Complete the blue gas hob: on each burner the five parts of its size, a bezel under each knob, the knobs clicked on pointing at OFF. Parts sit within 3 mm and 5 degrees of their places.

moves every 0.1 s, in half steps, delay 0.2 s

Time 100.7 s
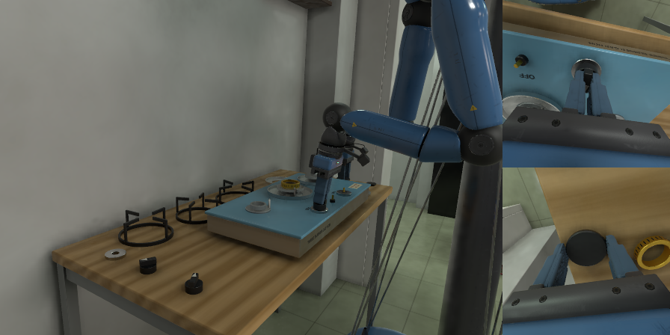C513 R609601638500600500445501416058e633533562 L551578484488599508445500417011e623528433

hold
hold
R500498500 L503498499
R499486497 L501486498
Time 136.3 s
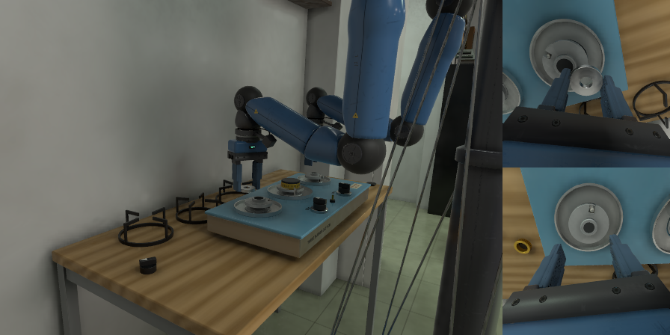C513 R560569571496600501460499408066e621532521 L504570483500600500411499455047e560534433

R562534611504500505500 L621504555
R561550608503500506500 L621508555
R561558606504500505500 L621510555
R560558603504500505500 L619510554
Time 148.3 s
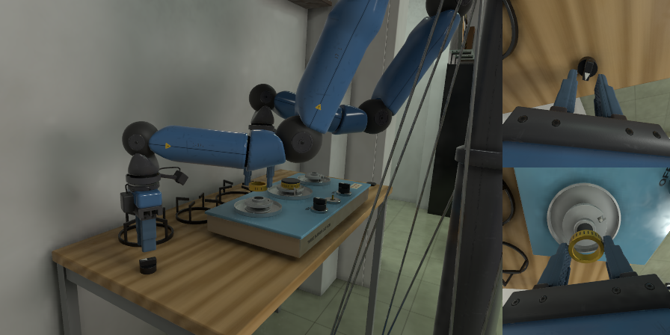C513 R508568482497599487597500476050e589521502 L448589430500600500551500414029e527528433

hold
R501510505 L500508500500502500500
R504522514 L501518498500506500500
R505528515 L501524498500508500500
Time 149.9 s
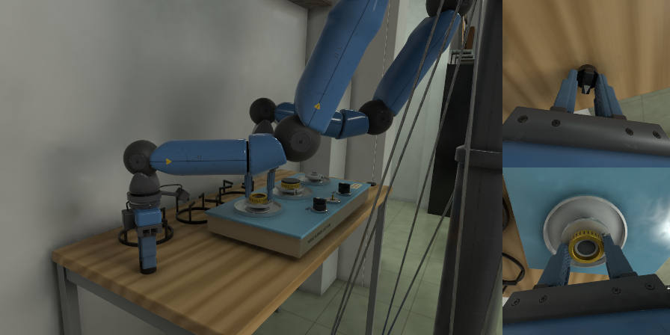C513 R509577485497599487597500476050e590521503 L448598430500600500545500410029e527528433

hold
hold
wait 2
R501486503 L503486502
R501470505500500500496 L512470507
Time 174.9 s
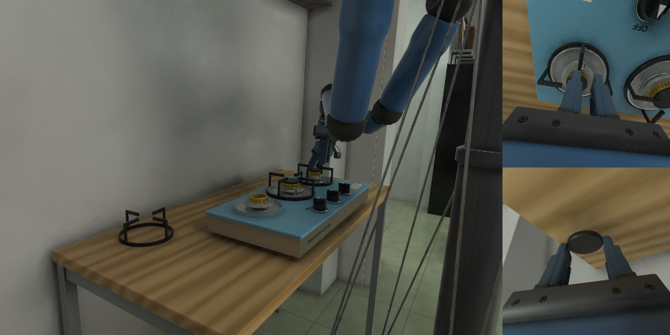C513 R576590649471588536422500437048e619519556 L566564556494600504445501416022e563523476

R447438385500476500500 L390500426
R449440386500472500500 L387500424501498503500
R451440387499470502500 L385500423502498504500
R450440384499468502500 L387500424501496505500
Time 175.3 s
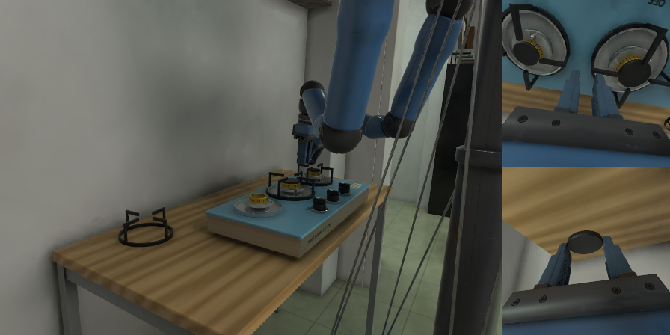C513 R566577625466588531434501425048e622528537 L544563541493600505446501416023e556529464

R448440383499466502500 L387500424501496505500
R446452382499466502500 L384500425501498505500
R445470377500466500500 L384502425501498505500
R445486372500464500500 L384510425501496505500
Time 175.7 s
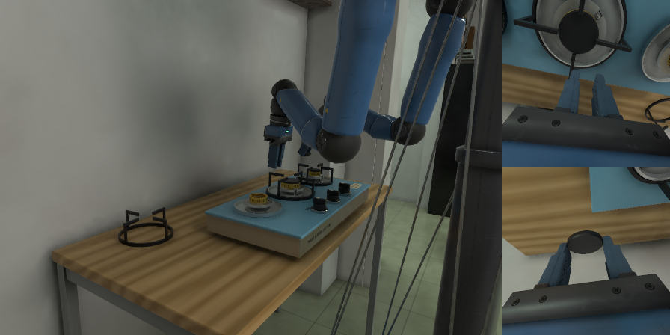C513 R555564599458588522454500411048e625532525 L519563524490599507448501415023e553532451

R444496371497462501500 L386522426501496505500
R444500371497462501500 L386528426501498505500
R445500370499464502500 L387530424501498505500
R445500370499464502500 L389530425
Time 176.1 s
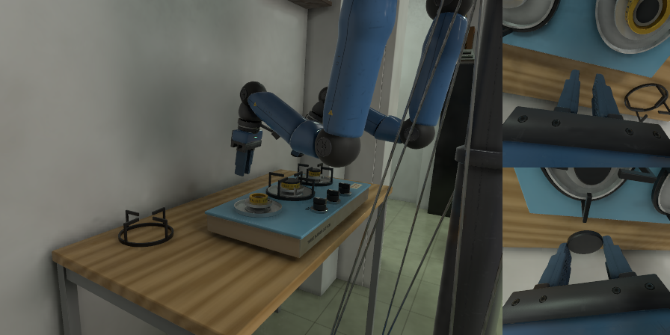C513 R543561571454588510479500402048e628533517 L494567507487599508450501414023e551533444

R445500370500464500500 L388530427500496504500
R445500370498466499500 L385530427501496505500
R445500370497466501500 L386530426501498505500
R445500370499468502500 L393528430
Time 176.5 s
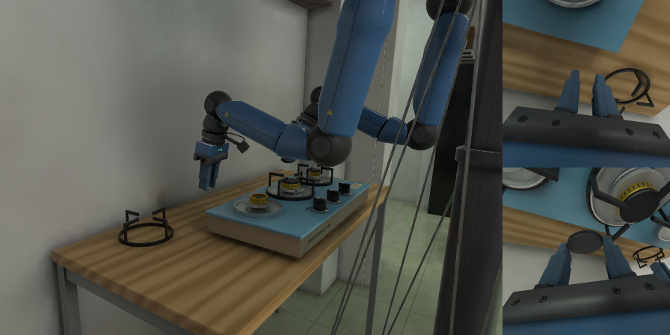C513 R532561543454589498505501400048e629533513 L470573490485598509451501413023e545532443

R445500370499470502500 L403524436500498504500
R445500370499472502500 L425518451
R445502370498474499500 L449512468
R450506377498478499500 L472506484
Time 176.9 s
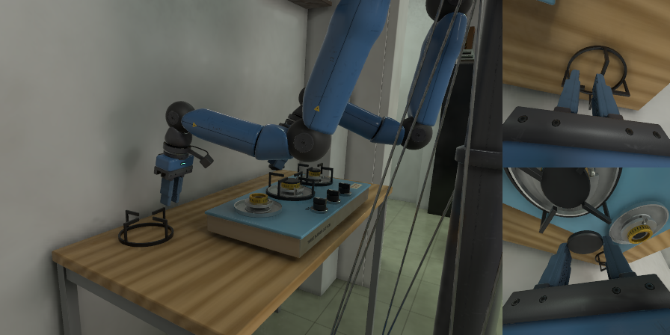C513 R520561514455588488528501404048e623533512 L448579475482598510452500412023e534530443

R455512392499482502500
R466514417499486502500
R477512445497492501500 L500498500
R488506470497496501500
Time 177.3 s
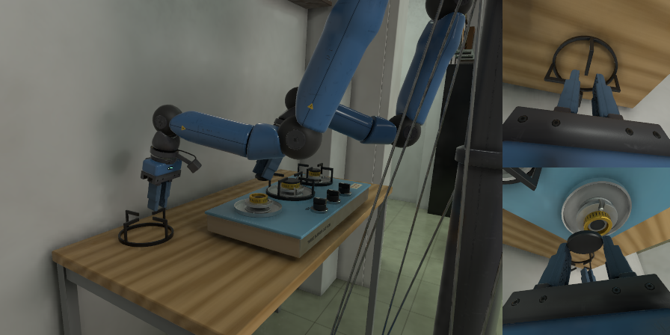C513 R510563489458589481542501409048e613531508 L442581472482598510452500412023e529528443

hold
R498500499
hold
R500500500
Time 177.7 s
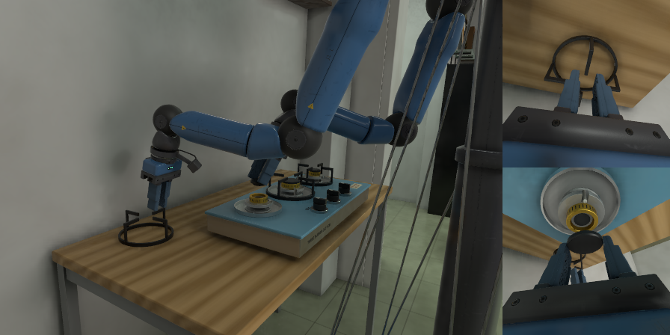C513 R507564484458588479544500410048e610530506 L442580472482598510452500412023e529528443

R500506500 L500506500
R503520499 L500520500
R503528499 L500530500
R502530501 L501534498
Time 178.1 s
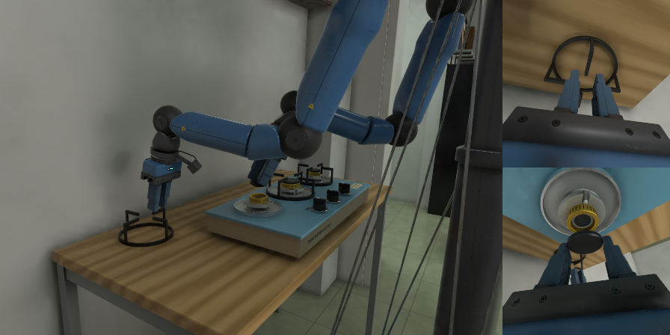C513 R507566484458588479544500410048e610530506 L442582472482598510453500412023e529528443

R502528501 L500530500
R500522500 L500522500
R500514500 L500512500
R502506501
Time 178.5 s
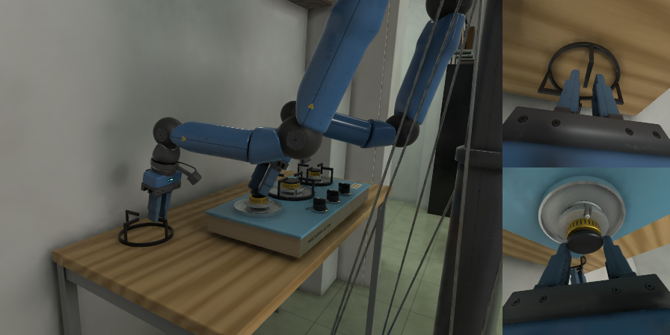C513 R508573484458588479544499410048e611530506 L442589472482598510453500412023e529528443

hold
L500500500
R502504501501500498512 L500500500500502500478
hold
hold
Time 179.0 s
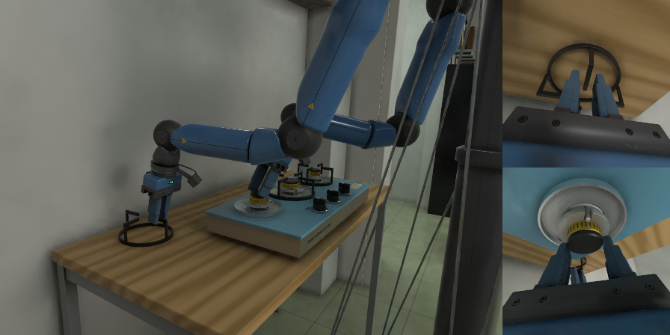C513 R508573484458588479544500410048e611530506 L442590472482598510453500412023e529528443

hold
hold
hold
hold
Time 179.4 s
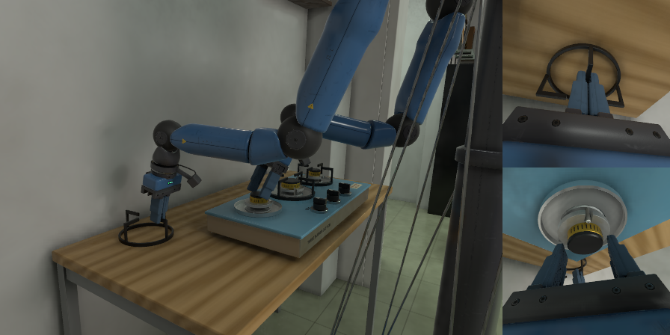C513 R508574484458588479544500410060e611530506 L442590472482598510452500412006e529528443

hold
R500484500 L504486500
R502468504500500500533 L509468501
R514456520500502500500 L526440504
R532452540501508498500 L549418503
R556462570503514495500 L573406506502502501500
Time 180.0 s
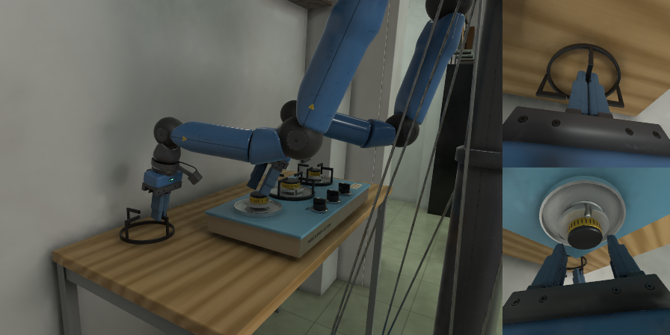C513 R508571484458588479544500410060e611530506 L443587472482598510452500412006e530529443

R573478597504520493500 L592404510502504501500
R580492608503526490500 L609420511500504500500
R583500612504530489500 L623440512500506500500
R583502614503532488500 L628452511
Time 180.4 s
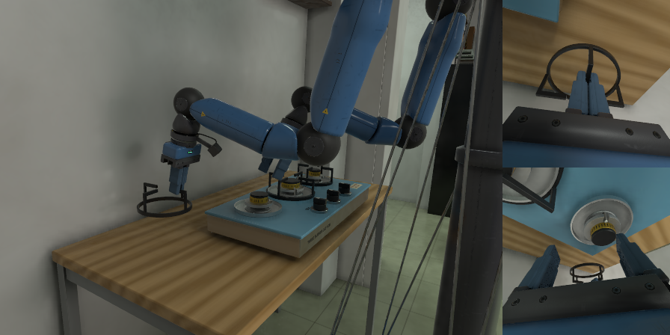C513 R518563499459590485535500406092e619532509 L458568473482598510451500413006e541532440

R583502614503536488500 L630458512500504500500
R584502613502538485500 L633472511501506498500
R584502613502540485500 L633488511
R586504614500540484500 L623500512500504500500
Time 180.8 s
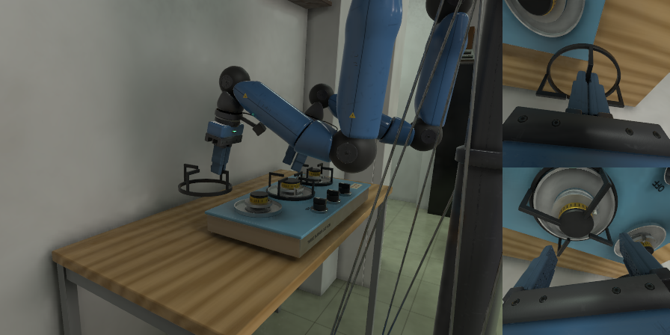C513 R537562524465593495511499401093e631534510 L485556476482598510448499415006e558534434

R586504614499542483500 L605504511
R584504613499542483500 L573506506
R585502611499540483500 L545506503
R585504611496540484500 L520504502
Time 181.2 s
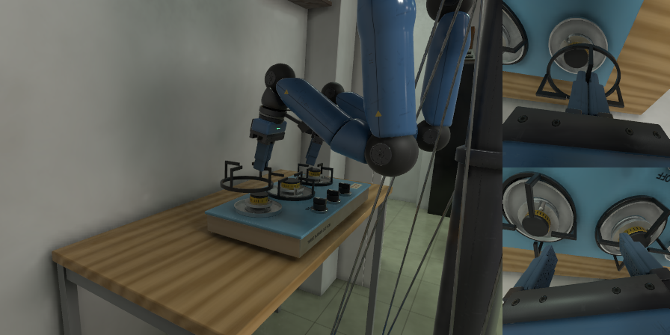C513 R556563549476597504481499402093e635534510 L512555479482598511445499416006e572532420

R584504613495540485500
R584502613494538487500
R585502611495536488500
R585508611495532488500
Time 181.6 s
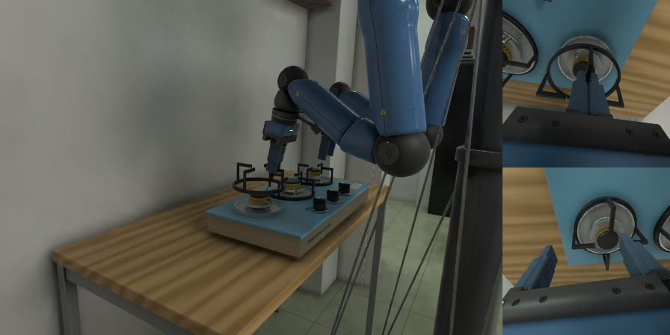C513 R574563573488599505452499412093e631533514 L518556479483598511445500416006e573530415

R583512607494528490500 L503498499502502501500
R575514598495524492500
R564514584497518494500 L500498500
R546510560499512495500
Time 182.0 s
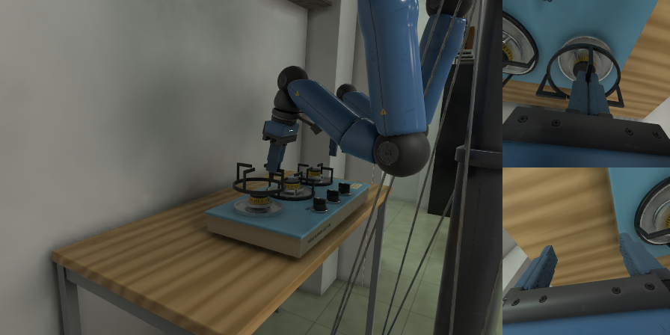C513 R593565597497600502432499426093e627532527 L518556479483598512445500417006e574530415

R527506537499508497500
R512502519
R504500505
hold
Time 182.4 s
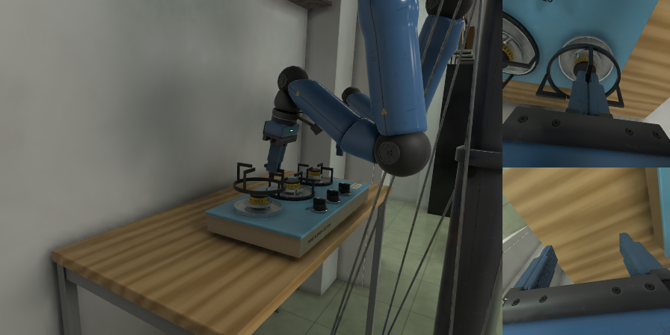C513 R603567611500600499425499434093e627529537 L518556479483598512444500417006e574530415

hold
L500512500
L500526500
L501534498500498500500
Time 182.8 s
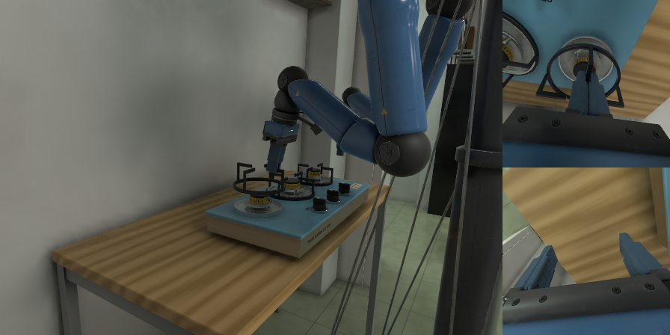C513 R603567611500600500425500434093e627529537 L518556479483598512444500417006e574530415

L498538499
L498536499
L501530498
L501524498
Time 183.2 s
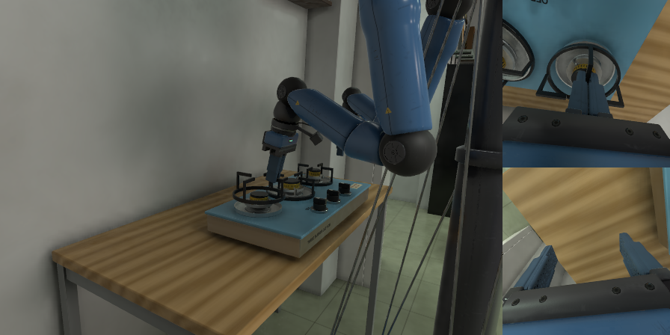C513 R603567611500600500425500434093e627529537 L517564479483598511445500416006e575530413

L500520500
L500516500
L502514501500500500512
L500508500
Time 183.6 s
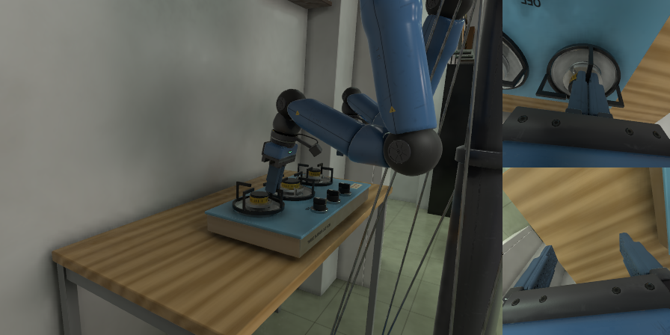C513 R603567611500600500425500434093e627529537 L517570479483598511445500416006e577529411

L500502500
hold
hold
hold
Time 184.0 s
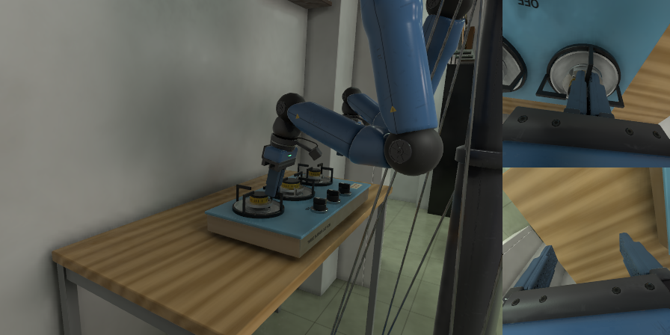C513 R603567611500600500425500434093e627529537 L518572479483598511445500416015e577529411

L500498500
L500486500
L498470499500500500540
L487450502500502500540
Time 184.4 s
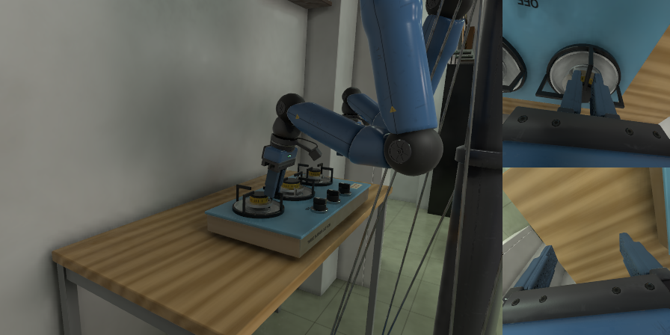C513 R603567611500600500425500434093e627529537 L517572479483598511445500416018e577529411

L471434506500504500540
L443426510498510499540
L418428517500516500540
L413434518505516508540
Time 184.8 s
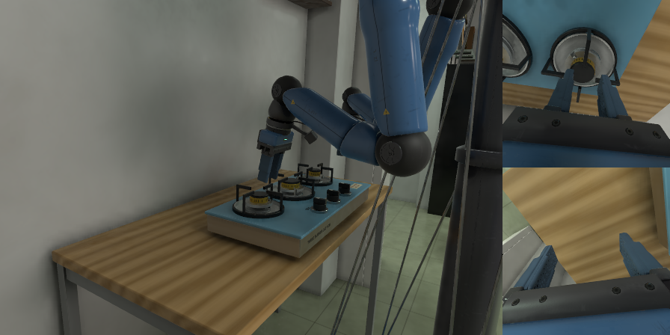C513 R604567611500600500425500434093e627529537 L513560480483598512443500418045e574530416

L424444515508512514537
L447460511506508513500
L469476505504504509500
L486488501
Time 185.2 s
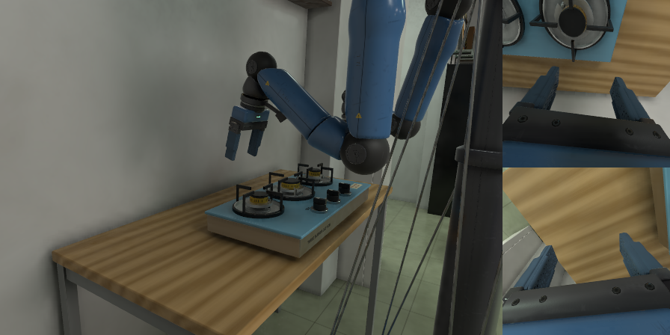C513 R603568611500600500425500434093e627529537 L495547484479596518435500424085e562534431

hold
hold
hold
R495492488502492501500
